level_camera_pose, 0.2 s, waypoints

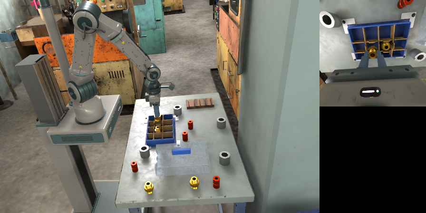R -92 698 1085, 0 100 0, -2 0 -100, 23. Base. Camera 796, -6 52 85, 99 11 0
R477674521500600500498500400023 B500500500

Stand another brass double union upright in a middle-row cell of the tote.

R477676521500600500497500400013
